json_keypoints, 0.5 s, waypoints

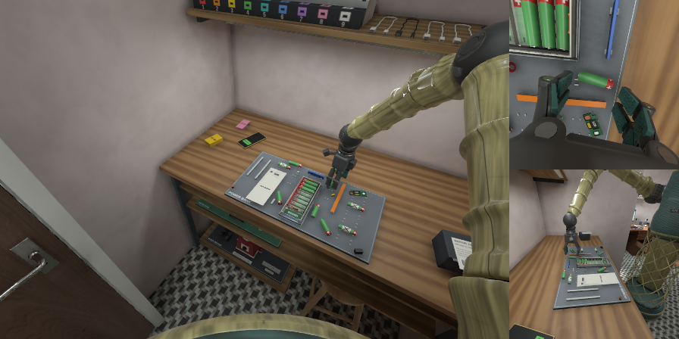R 822 -412 57, 0 0 -100, 69 -72 0, 78. Base. Camera 133 -7 797, 72 -5 -69, -7 -100 0
{"arm": {"points": [822.3, -412.2, 176.5, 788.0, -377.0, 56.6, 855.8, -447.4, 56.4]}, "base": [0.0, 0.0, 0.000]}

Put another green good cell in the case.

{"arm": {"points": [821.0, -411.0, 161.5, 787.7, -375.8, 41.3, 855.5, -446.3, 41.7]}}
